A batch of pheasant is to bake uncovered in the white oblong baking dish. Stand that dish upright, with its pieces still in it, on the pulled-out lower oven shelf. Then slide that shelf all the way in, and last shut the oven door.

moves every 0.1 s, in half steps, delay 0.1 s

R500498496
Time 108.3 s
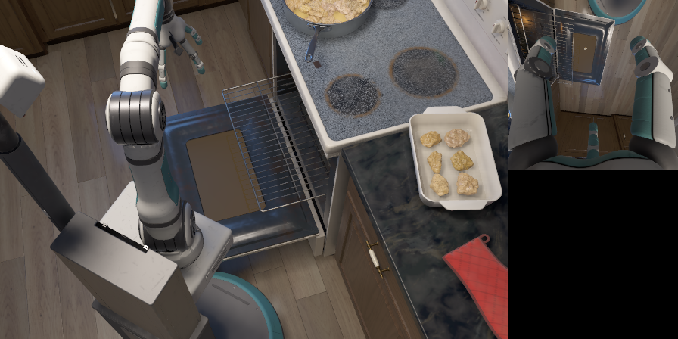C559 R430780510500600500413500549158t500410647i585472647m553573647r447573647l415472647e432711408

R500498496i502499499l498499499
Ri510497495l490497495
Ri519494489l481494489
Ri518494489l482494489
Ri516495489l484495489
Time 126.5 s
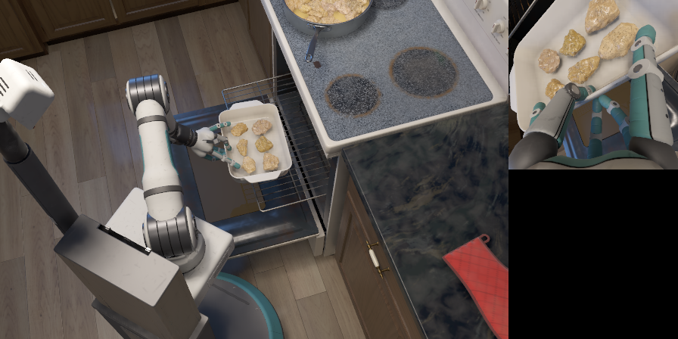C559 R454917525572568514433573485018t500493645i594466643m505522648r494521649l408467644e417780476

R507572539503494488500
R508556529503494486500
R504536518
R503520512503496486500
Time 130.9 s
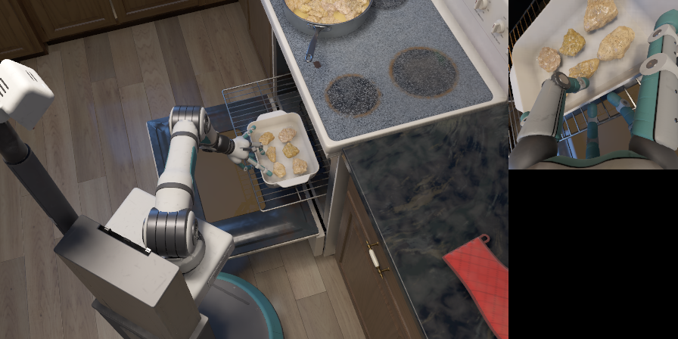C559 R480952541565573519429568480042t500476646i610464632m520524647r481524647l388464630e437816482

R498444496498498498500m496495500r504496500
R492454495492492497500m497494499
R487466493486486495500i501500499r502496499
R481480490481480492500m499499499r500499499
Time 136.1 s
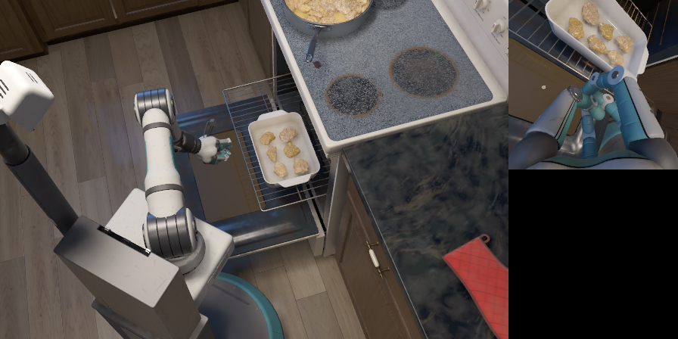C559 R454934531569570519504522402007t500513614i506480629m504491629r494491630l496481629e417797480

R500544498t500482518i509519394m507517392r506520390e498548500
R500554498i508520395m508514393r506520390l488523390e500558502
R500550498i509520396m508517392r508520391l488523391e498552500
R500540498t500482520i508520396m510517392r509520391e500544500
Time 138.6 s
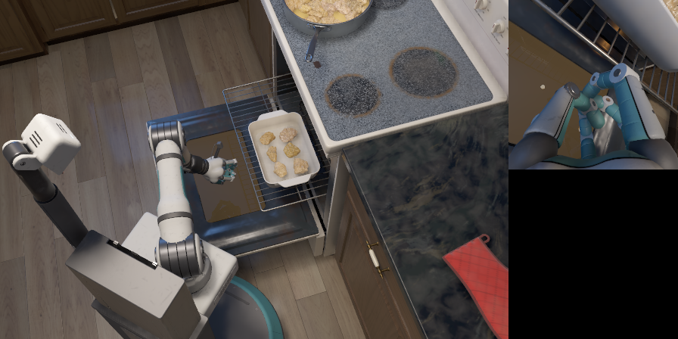C559 R456971531569570519504522402005t500510600i507481622m502492623r491489622l493480620e419833480

R553500512t500482527r514520398l491525399
R555500513502498500500t500479529i510518401r515520399l493525402
R559498513t500481529i507519401m511516401r514519400l493525402
R565498515t500479530i507519402r517518399l496526402
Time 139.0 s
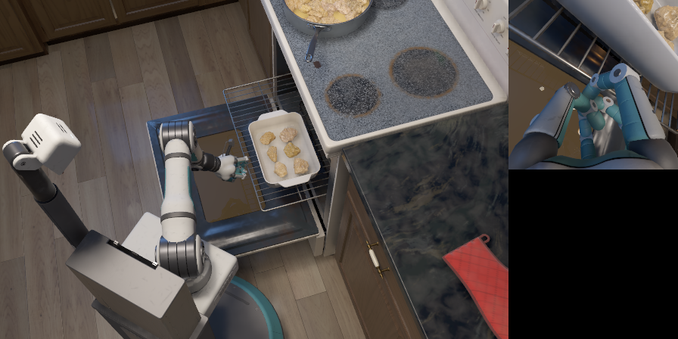C559 R468971534569570520505522403005t500510598i506482620m501493620r490490619l492480616e427834481

R573500518t500481530i510518404r515518402l492524403
R577502518t500479533i509517404r516518401
R579502519t500483533i511516403r516517403
R579502519t500481534r517516401l492523404
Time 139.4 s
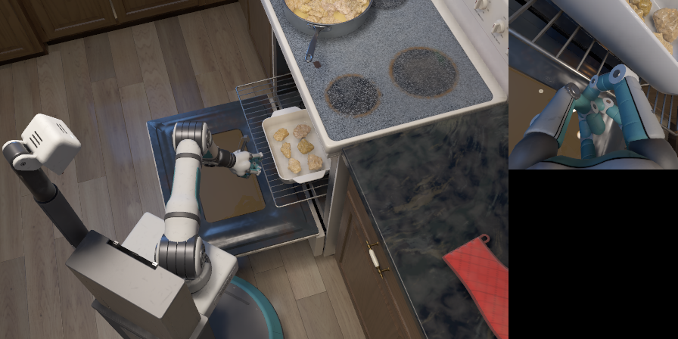C559 R483971539569569520505522403003t500509593i505483619m501494619r490491618l492481614e436835482

R579502519t500484532i512516403m513514403r515517403
R579502519t500481534m512514403r517516401
R581502519t500484532i511517404r515517403l492523405
R581502519t500482533i511516403m513514403r517516401
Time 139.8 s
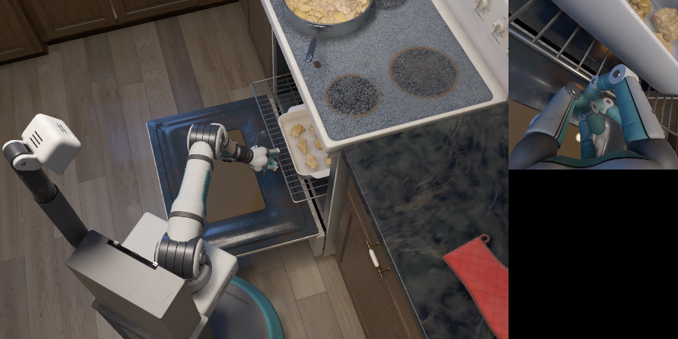C559 R500971543569569520505522403002t500509593i505483619m500495619r490491618l492481614e447838481

R579502519t500484532i512516404m512514403r515517403
R577502518t500482533i511517404r517516401
R573502516t500484532i511516403r515517403
R567502516t500481533i512516404r517516402l493523406
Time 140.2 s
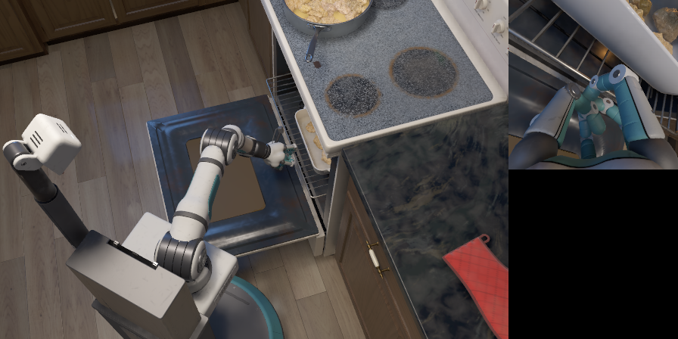C559 R516971548569569520505522403003t500509593i505483619m500495619r490491618l492481614e456843479

R557500513t500484532i511517404m513513403r515517403
R549500510t500481533i511516403r517516402
R539500509t500484531i512516404m512514403r515517403
R534500507t500481532i511517405r517517402l493523407
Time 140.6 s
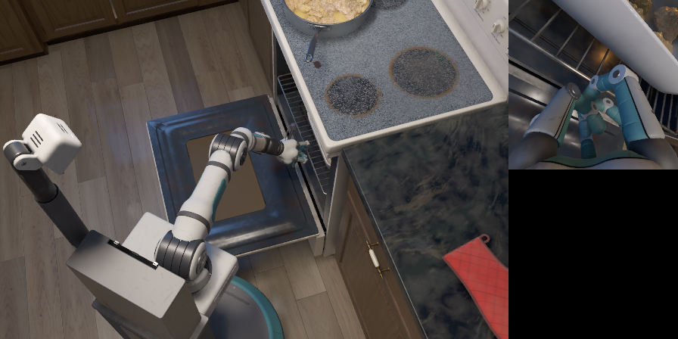C559 R528971551569570520505522403003t500510594i505483618m500495619r489491617l491481614e462848477

R528500506t500483531i511516403r516517403
R522500504t500481533i512516404r517516402
R512500501t500483531i511517405m513513403r516517404
Rt500481534i512516404r517516402
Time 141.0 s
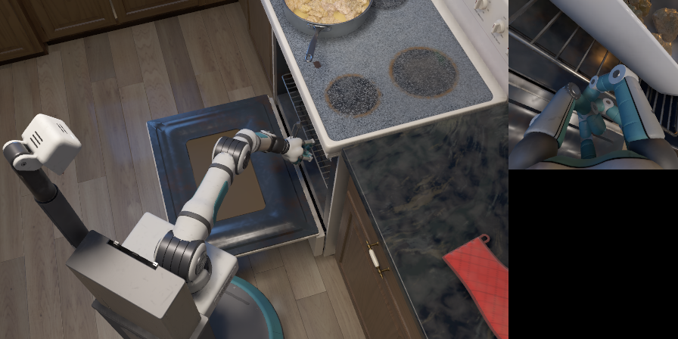C559 R532971552569569520506522403003t500510593i504484618m500495618r489492617l491481613e464851476

Rt500485534i512515405r516517404
R506504499t500482537i511517406r516518404
Ri512516404r516516405l494523409
R502504496t500484536i509517405r515518404
R483502491i512516406r516518405
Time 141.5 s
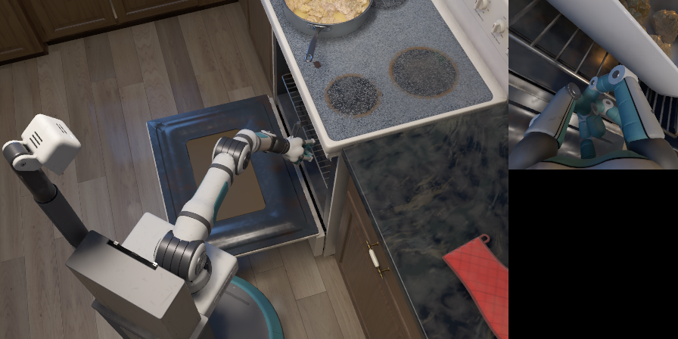C559 R532970553569569520506523403002t500509590i504484617m499496617r489492615l490481611e465851476

R453500482t500485535i511516407r515518404l494523411
R422492475t500485536i513515405r515516405
R402486472t500482538i512516406r514518404
R394490471498496498500t500482539i511516407r516515404
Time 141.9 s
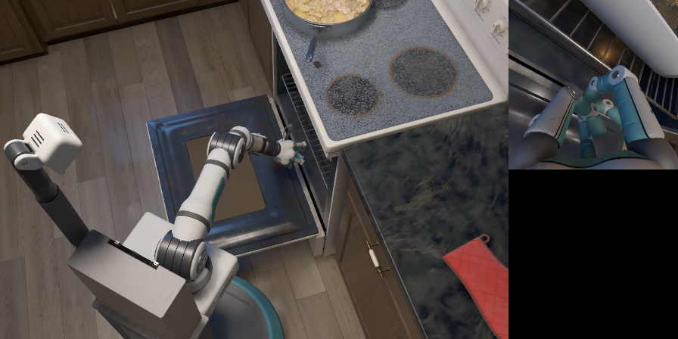C559 R524970550569569520505523403002t500509590i504484617m499496617r489492615l490481611e461846478

R394494471498490496500t500483536i513515405r514517405
R394500471500486494500t500483536i510517406m514511404
R394504471501482490500t500484536i512516407r512518404
R394506473499480490500t500480539i511515407r515516404
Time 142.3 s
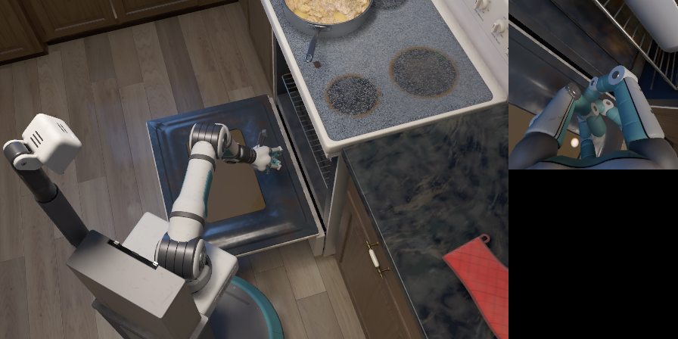C559 R498969543570567526514522404002t500510591i503485617m499496617r489492615l490481611e449837480

R394506473499478490500t500481538i513515406r513516405
R396506473501478490500t500481537i510517406r511518404
R396506473501478490500t500482535i511516406r512517405
R396506473501478490500t500482536i512516407r511517406
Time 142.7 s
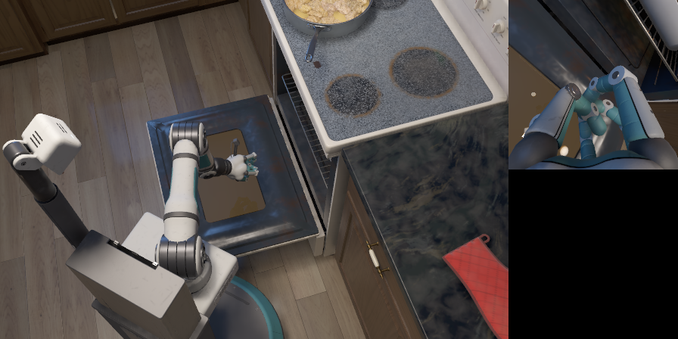C559 R478971539570562536529520407003t500511593i503485617m499497617r489492615l490481610e434836482

R394506473501476488500t500479537i513515406r510518405
R394508473501476488500t500482534i510517406r511518405
R396508473499478490500t500482534i511516407r511517406
R396506473499478490500t500482533i512516407r510516405
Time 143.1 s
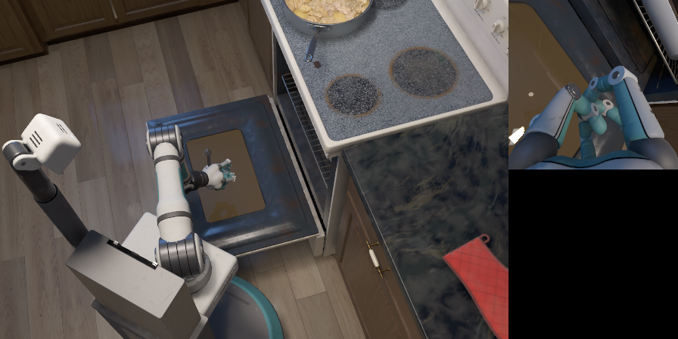C559 R455972534568556548547517413003t500513595i503485617m499497617r489492615l490481610e417838480

R396506473501478490500i513515406r509518404l495523412
R396506473501478490500t500481532r508518404
R396506473501476490500t500481534i510517407r508518405
R396506475501476490500t500481537i511515408r510515405
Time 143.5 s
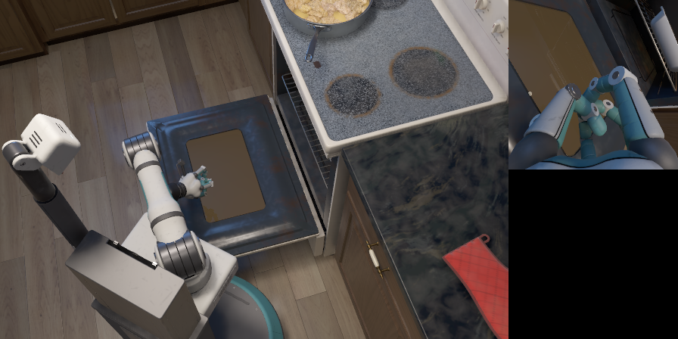C559 R429974528562550560563513424003t500512593i503485617m499497617r489492615l490481610e399842475

R396506473501478490500t500479538r509517405
R394506473499478490500t500483535i513515407r508517406
R396506473499478488500t500483534i511517407r508516406
R396506475501476490500i510517407r509515404
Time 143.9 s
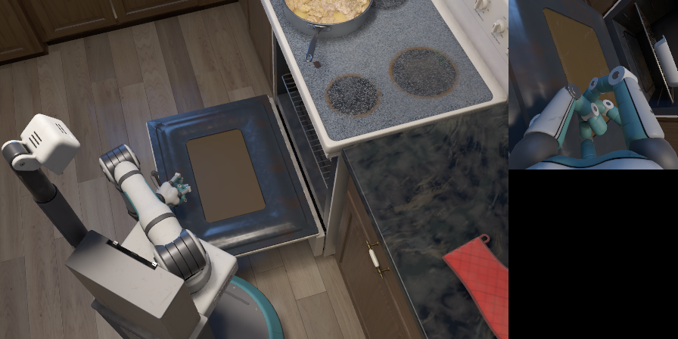C559 R406975523555545570576507436003t500513595i503485617m499497617r489492615l490481610e383846467

R396508475501476490500t500483533i512516408
R400514476501480490500t500483532i511516409r507517405
R408524476501484492500t500481532i512516408r507516406
R425534480500490496500t500482534i512515407r505517404
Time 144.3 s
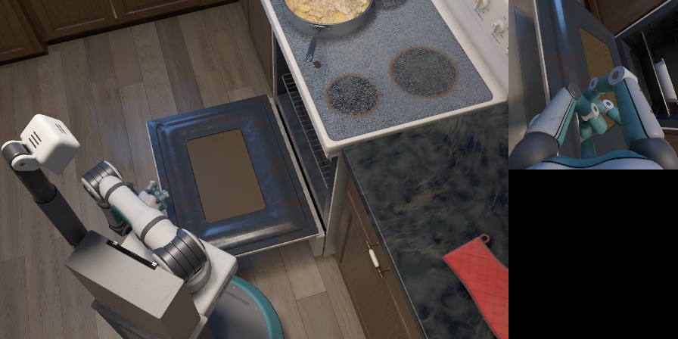C559 R386978518548541577585501447003t500513596i503485617m499497617r489492615l490481610e370851456

R447540484t500482537i510517407r507515404
R473528492t500481538i512516408r505516406
R490510497t500481536i511516409
Rt500481535i511515408r504516406
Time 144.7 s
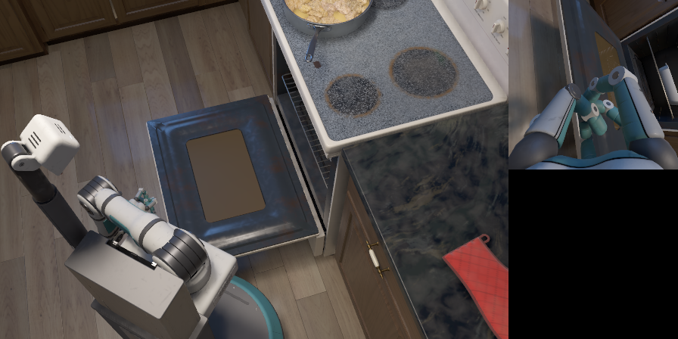C559 R374985515545540580587499451003t500513594i503485617m499497617r489492615l490482610e365861449

Rt500481534i511515409r503518405
Rt500483534i512515407r505514405
Rt500479535i511517408r504517405
Rt500483532i510517407r503517406
R502498502t500479535i512516408r503516406
Rt500482537i512516409r504516405
Rt500480538i511515409r500518405l499525412
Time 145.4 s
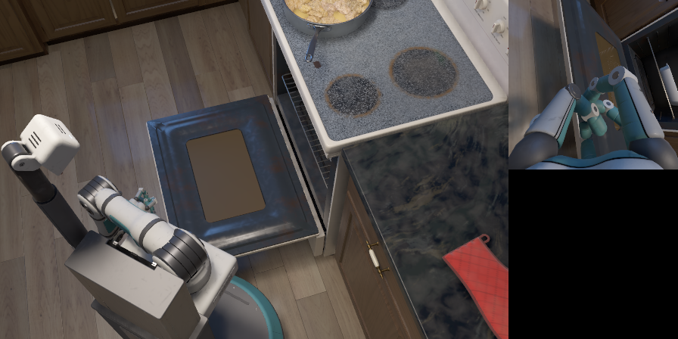C559 R374985515545541580587500451002t500512593i503485617m499497617r490492615l490482610e365861449

Rt500483536i512515407r503515404l499524413
Rt500483535i510517408r502516406l497523413
R500500498t500479537i509516408r503515404l496524414
R500506498t500482535r500516406l495523412e500508500
R502514500t500480534i512516409l494524412e500518500
R502524500t500483531i510516409r499517404l494523412e500526500
R500532500t500479535i511515409r501516405l498524413e500536500
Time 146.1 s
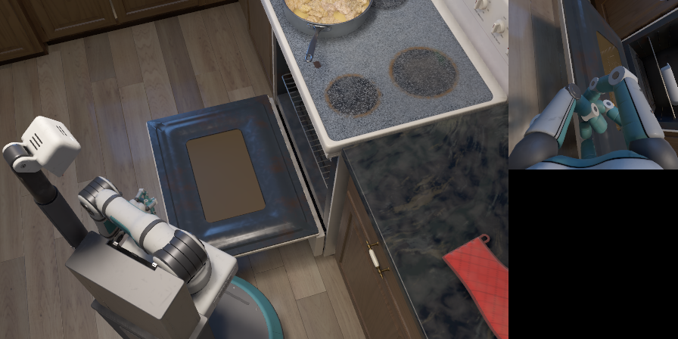C559 R374987515545541580587500451003t500513596i503485617m499498617r490492615l490482610e366863449

R500542498t500482537i512515408r500516406l497523413e500544500
R500548500t500482538i513515408r501515404l496524414e500550500
R502556500t500482537i509517408r499516406l495524412e502558498
R502554500r501515404e502558498
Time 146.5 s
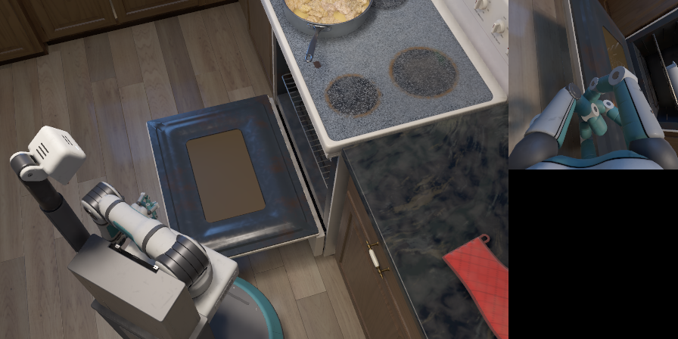C559 R374996515545541580587500451003t500513594i503486617m499498617r490492615l490482610e366872449

R500548498t500483534r499516406l494523413e500550498
R500542498t500479536i512516409r501515404l498524413e500544500
R500542500t500480534i510516409r501515405l497523414e500544500
R500542500t500483531i511516410r500517405l496523414e500544500
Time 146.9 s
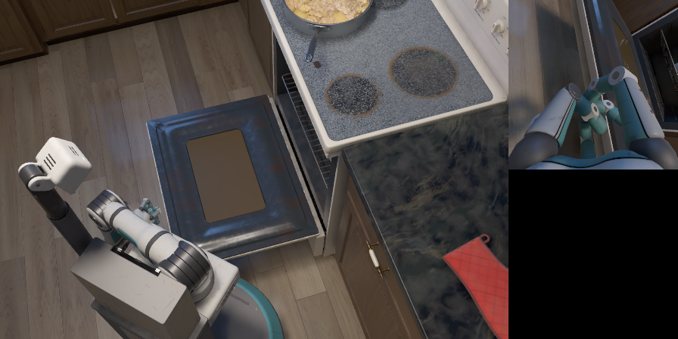C559 R374999515545541580587500451003t500514597i503485617m499498617r490492615l490482610e366883449

R502542500t500482533i513515408r499516406l495523412e500546500
R502542500t500484535i512515408r501515404e500546500
R500544500i513515408r499516406l499524412e500546500
R500544498i509517408r498518405l497523414e500546500
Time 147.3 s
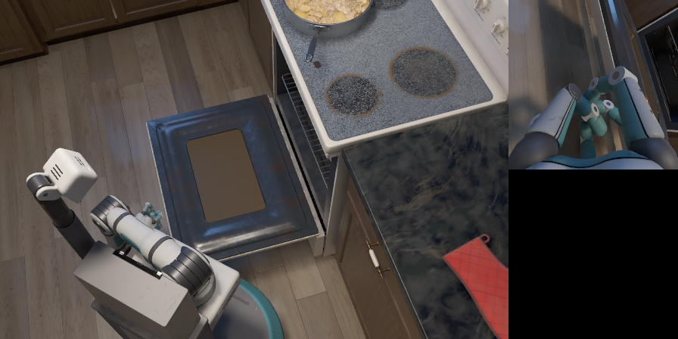C559 R374999515545541580587500451002t500512593i503486617m499498617r490492615l490482610e366893449

R500546498i511516409r501514405l496522414e500550500
R500546500t500482536i510516410r499517405l495522412e500548500
R500544500t500483534i512516409r499517406l499524413e500546500
R502542500t500479535i510515410r499516406l497524414e500546500
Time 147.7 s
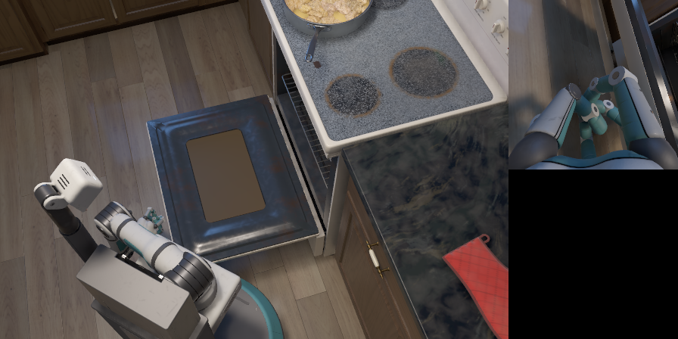C559 R374999515545541580587500451003t500514596i503486617m499498617r490492615l490482610e366903449

R502544500t500481533i511515410r498517405l496523414e500546500
R500544500t500483533i512515408r500517406l494523412e500546500
R500544500t500482537i511517409r499517405l499524412e500546500
R500542500i512515408r499517406l497523414e500546500
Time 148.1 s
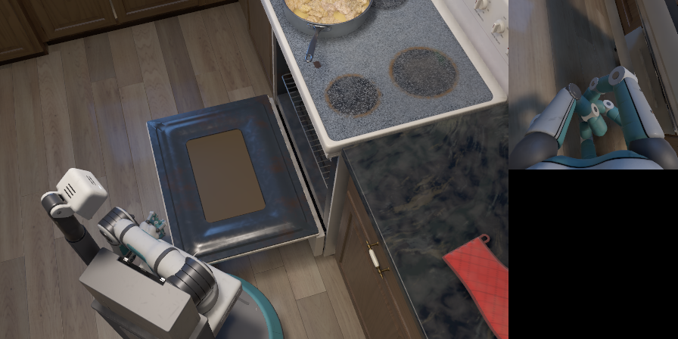C559 R374999515545541580587500451002t500512593i503486617m499498617r490492614l490482610e366913449

R500542498i509517408r499516406l496522414e500544500
R500538498t500483535i511516409r501516405l495522412e500540500
R500530500t500479537i512516410r500516406l499524413e500532502
R500520500t500481535i511515410r501515405l497523414e500524502
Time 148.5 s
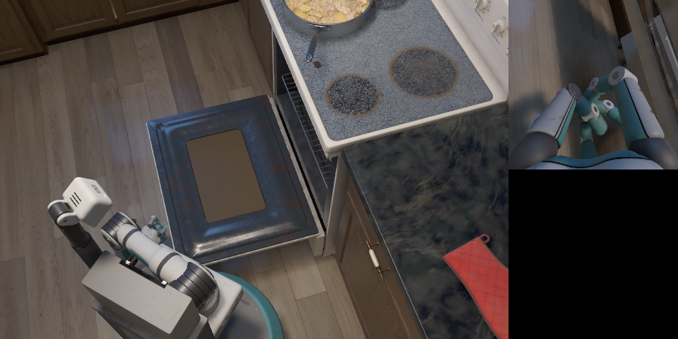C559 R374999515545541580587500451003t500513595i503486617m499498617r490492614l490482610e366922449

R500512500t500483533i512516410r500515406l496523414
Rt500481534i511515410r498517405l494523412
Rt500483533i512515409l499524412
Rt500480537l497523414
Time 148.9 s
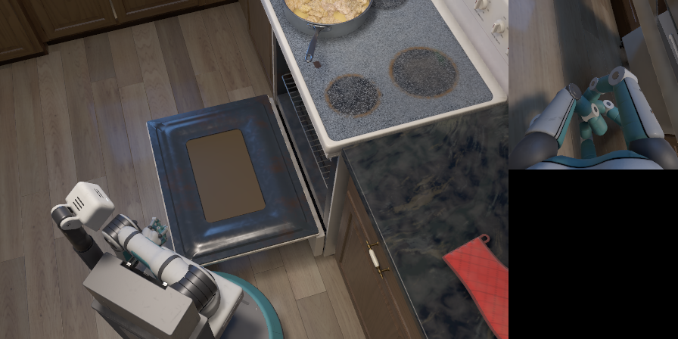C559 R374999515545541580587500451003t500513594i503486617m499498617r490492614l490482610e365925449

Ri509517409r501515405l496522414
Ri512515409r500517406l495522412
R510500503i511516410r499517405l499524413
R529502508t500481535i512516410r500517406l497523414
R551504514t500483534i510516410r498517405l496523414
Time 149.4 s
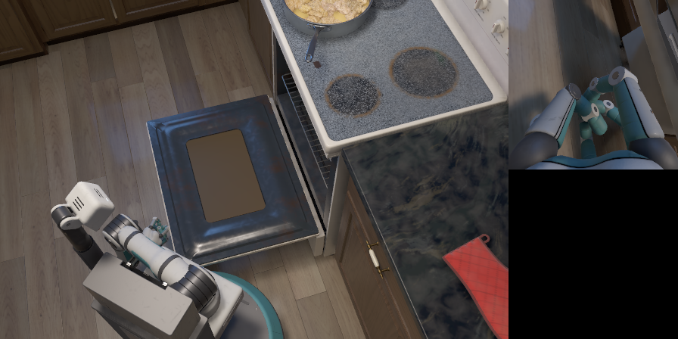C559 R375999516545541580587500451003t500513595i503486617m499498617r490492614l490482610e366925449

R573506520t500482535r500517406l494523412
R582506523t500483533i512515409r499516406l499524413
R582504523t500479535r501515405l497523414
R567492518t500482536r499516406l496522414
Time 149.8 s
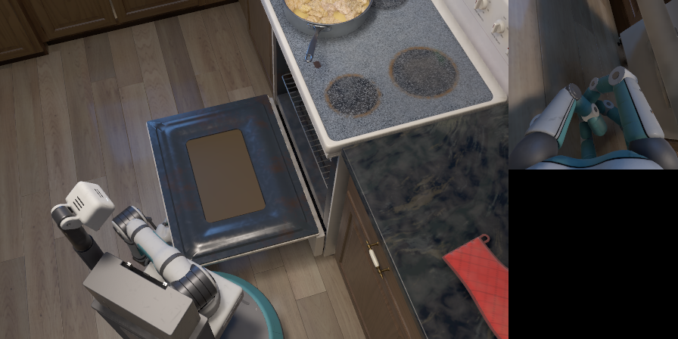C559 R391999520545541579587500451002t500513593i503486617m499498617r490493614l490482610e373925457

R535470509t500482536i509517409r501515405l495522412
R508452501i511516410r499517406l499524413
R494440498t500483535i510516410r499517405l497523414
R494424500t500484534i511516410m515510403r500517406l496523414
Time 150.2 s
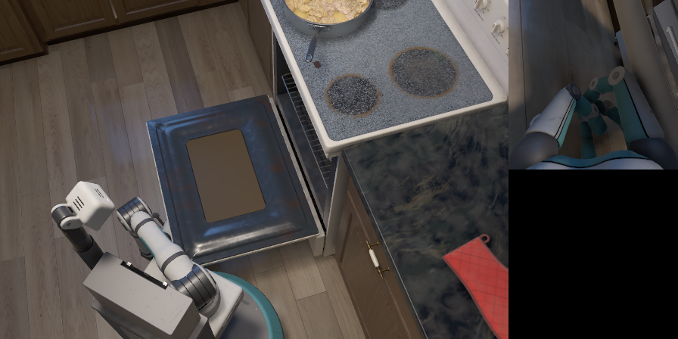C559 R397999522545541580587500451003t500513594i503486617m499498617r490493614l490482610e377919462

R494400500t500482536i510516410m520516401r498517405l494523412
R498386500t500479536m525522401r501515405l499524413
R502380500t500480533i522511403m526524403r499516406l497523414
R506378500t500483533i523513404r501515405l496522414
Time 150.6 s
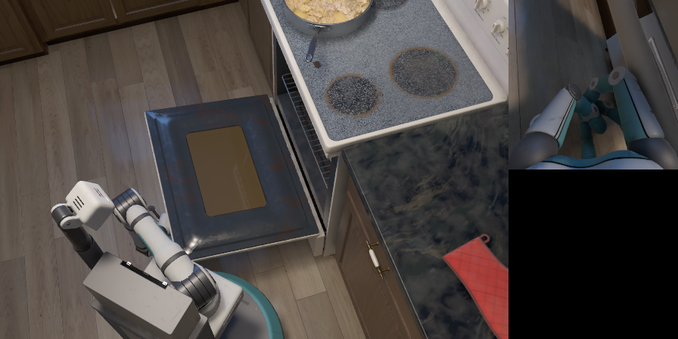C559 R396999522545538581587501451003t500513594i503486617m499498617r490493614l490482610e376903462

R512380501t500482537i517513406r499516406l495522412
R518380503t500482538i510516408m527524403r498517405l499524413
R522380506i512516410r500516406l497522414
R526380506t500483535r499516406l496523414
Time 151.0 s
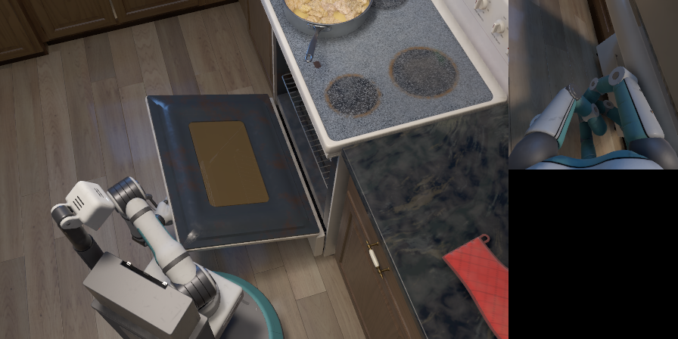C559 R399999522545538581587501451002t500513594i503486617m499498617r490493614l490482610e381879459

R529382508t500479536i510516410r499515406l494523412
R533382509t500481534i512515409m527523403r498517405l499524413
R537384509t500483533i510515411r501515405l497523414
R541384511t500482534i512515409r500517406l496523414
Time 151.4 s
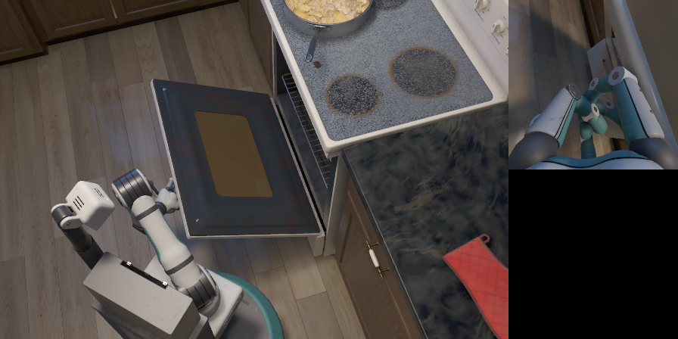C559 R404980524545538581587502451003t500514596i503486617m499498617r489493614l490482610e391858452

R543384512492500501500t500479536m528523403r499517405l494523412
R545386514494500503500t500480537i509517409r500517406l499524413
R551388516496500506500t500482536i511516410r499516405l497522414
R557392517496502506500i510516411r500517406l496523414
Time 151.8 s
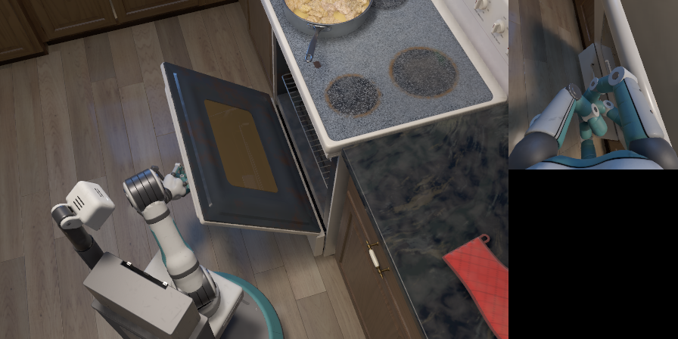C559 R415955527545538581587504450002t500513593i503486616m499498617r489493614l490482610e405840441

R563392517496502506500t500483535i511516410r499516405l494523412
R567396520498502506500t500484534i510516411r500517406l499524413
R570398522498502506500t500482536r500515406l497522414
R574402522498502506500t500479536i512515409r498517405l496523414
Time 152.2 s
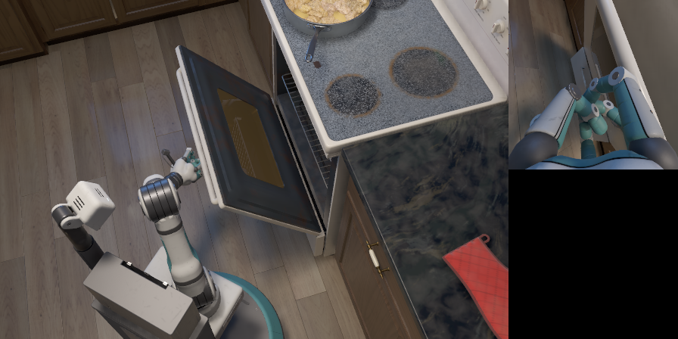C559 R428936530545539581585509448003t500514596i503486616m499498617r489493614l490482610e419828427

R578404523498502504500t500480534i512515410m529522403r501514405l494523412
R582408523500504504500t500483533i511516410r499516405l499524413
R586410525500504506500t500482538i512515409r500517406l497522414
R590414528500502506500t500482538i511516410r499517405l496523414
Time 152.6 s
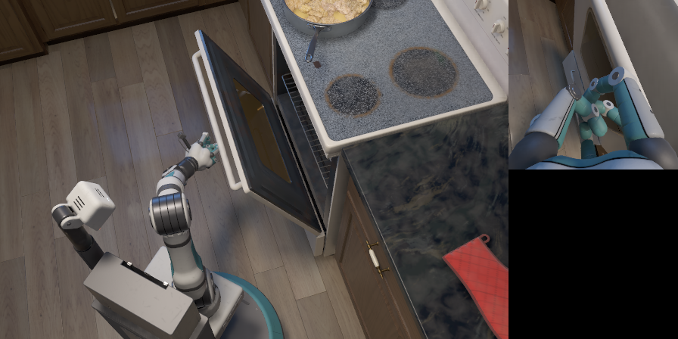C559 R444919535545540580583514446002t500513593i503486616m499498617r489493614l490482610e429823414

R592418528500502504500i512515409r499515406l494523412
R596424528500502504500t500479538i511516411r499516405l499524413
R600430528500502504500t500481535i512515409r501514405l497522414
R602438531502502504500t500483534i511516411r500517406l496523414
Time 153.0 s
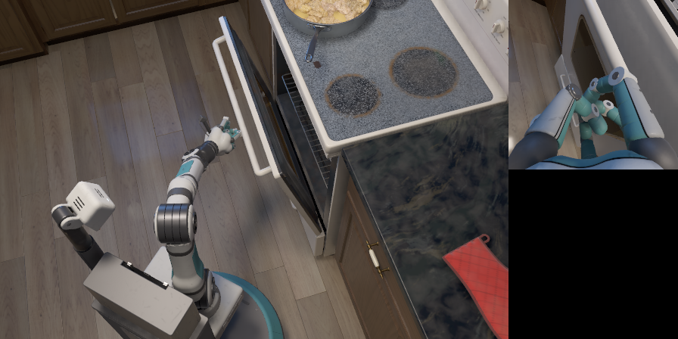C559 R463904540545540580581520444003t500514595i503486616m499498617r489493614l490482610e433821406

R600448530502500504500t500481535i512515410r499515406l494523412
R594458528500500504500t500482533i511516411r499516405l499524413
R582464523t500479535i511515410r501514405l497522414
R571474520t500482536i511516411r500515407l496523414
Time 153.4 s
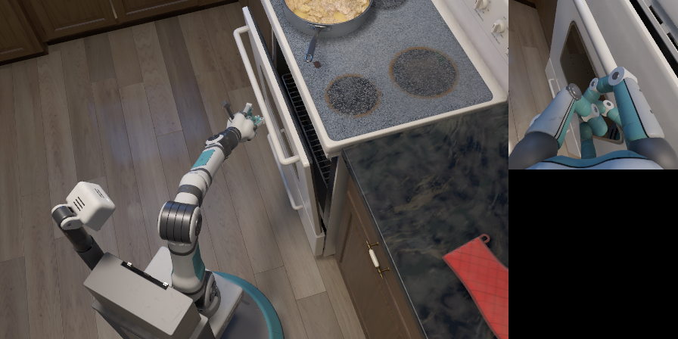C559 R483893546546540579579522443002t500513593i503486616m499498617r489493614l490482610e435822407

R559482517t500482536i511515410m524517402r501514405l494523412
R549484514i511516411m517511403r499515406l499524413
R537486509t500484535i511515410m515509404r499516405l497522414
R526490506t500482537i511516411r498517405l496523414
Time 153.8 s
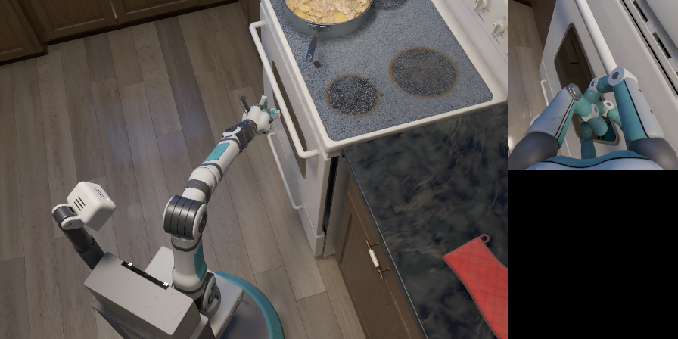C559 R495890549545541579580522444002t500513594i503486616m499498617r489493614l490482610e438822411

R514494501t500483535i511515410m515508404r500516406l494523412
Rt500479536i511516411m517512402r500515406l499524413
R502498500t500481533i511515410m522518401r498516405l497522414
Rt500483533i511517411m526523402r501514405l496523414
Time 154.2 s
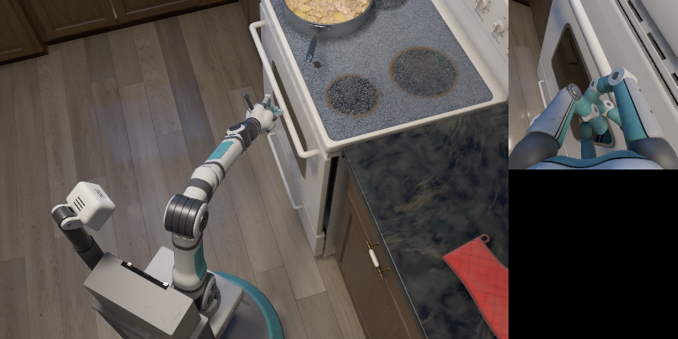C559 R497889550545541579579522443002t500513594i503486616m499498617r489493614l490482610e439823412

Rt500482537i511515410m526524403r500517406l494523412
R492498497t500482538i511517411r499515406l499524413
R469494489i511515410r499516405l497522414
R437488481t500479538i511517411m522518402r501514405l496523414
R414484473t500481536i508517410m517511403r500516406l494523413
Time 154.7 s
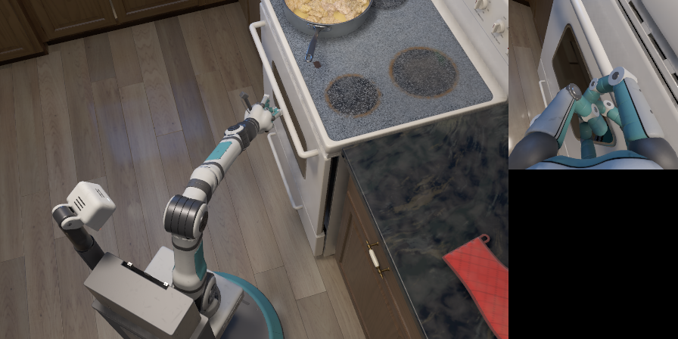C559 R494889549545541579579522443002t500513594i503486616m499499617r489493614l490482610e438822410

R400484470t500483534i511516411m515509404r500515406l499524413
R396484469t500481535r501516405l497522414
R402486470t500482533i509516411r501514405l496523414
R420488475t500479535i510516412m515508404r499517406l494523413
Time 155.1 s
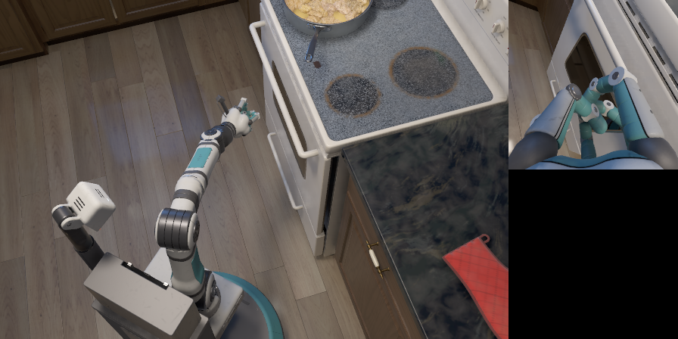C559 R474886544545541580580522444003t500514595i503486616m499499617r489493614l490482610e434821401

R443490481t500482536i512515410r499515406l499524413
R473494492i511515410r499516405l497522414
R492498497t500482536i512515410r501514405l496523414
Rt500484535i509517410r500516406l494523412
